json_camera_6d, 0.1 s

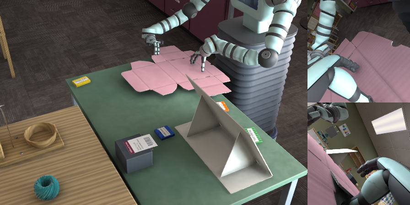R 10 -255 2135, 5 97 -25, 20 -26 -95, 65, tips 12 0 105, 18 78 105, 3 78 105. L 238 -198 2104, -12 84 54, 47 53 -71, 81, tips 13 8 104, 18 -87 105, 3 -87 105. Base. Camera 1901, 0 -81 -59
{"right": {"position": [0.010, -0.255, 2.135], "rotation": [0.978, 0.005, 0.208, 0.202, -0.257, -0.945], "gripper": 0.065, "thumb": [0.012, 0.000, 0.105], "index": [0.018, 0.078, 0.105], "middle": [0.003, 0.078, 0.105]}, "left": {"position": [0.238, -0.198, 2.104], "rotation": [0.876, -0.161, 0.454, 0.466, 0.525, -0.712], "gripper": 0.081, "thumb": [0.013, 0.008, 0.104], "index": [0.018, -0.087, 0.105], "middle": [0.003, -0.087, 0.105]}, "base": [0.000, 0.000, 0.000]}

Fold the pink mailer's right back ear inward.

{"right": {"position": [0.011, -0.254, 2.135], "rotation": [0.979, 0.003, 0.206, 0.200, -0.261, -0.944], "gripper": 0.068, "thumb": [0.013, -0.003, 0.104], "index": [0.018, 0.078, 0.105], "middle": [0.003, 0.078, 0.105]}, "left": {"position": [0.225, -0.198, 2.080], "rotation": [0.876, -0.164, 0.454, 0.468, 0.519, -0.715], "gripper": 0.081, "thumb": [0.013, 0.009, 0.104], "index": [0.018, -0.086, 0.106], "middle": [0.003, -0.087, 0.105]}, "base": [0.000, 0.000, 0.000]}
